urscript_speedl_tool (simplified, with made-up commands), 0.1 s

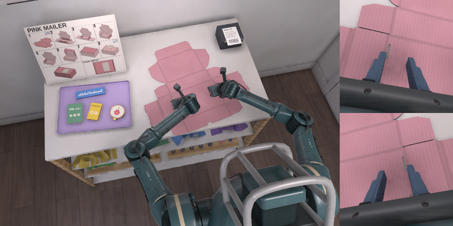R 200 1195 679, -21 81 55, 93 -1 38, 40. L 25 1196 610, -22 81 54, 93 1 37, 39. Base. Camera 2032, -2 91 41, 100 2 0

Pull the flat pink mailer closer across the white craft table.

right: speedl(in_tool([-0.030, -0.004, 0.043, -0.02, 0.08, -0.02]), a=5)
right: rq_move(196)
left: speedl(in_tool([-0.032, 0.002, 0.044, 0.02, 0.07, 0.00]), a=5)
left: rq_move(198)
set_base([0.000, 0.000, 0.00])
